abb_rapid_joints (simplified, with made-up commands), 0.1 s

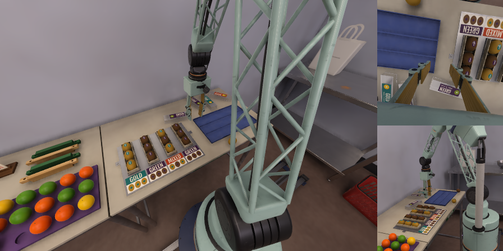R joints 18 20 128 2 33 -18, 548 -164 973, -1 2 -100, 3 100 2, 68. Torso joints 63. Base. Head -30 46. Camera 50 170 1493, 60 -35 -72, -50 -87 0
MoveAbsJ [18.1,19.9,128.2,1.6,33.0,-17.9], v10, fine, tool0;
g_MoveTo 68.1;
Set_torso [62.8];
Set_base [0.0,0.0,0.0];
Set_head [-29.9,46.0];

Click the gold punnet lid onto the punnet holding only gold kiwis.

MoveAbsJ [20.8,22.3,123.6,0.2,34.0,-19.1], v400, fine, tool0;
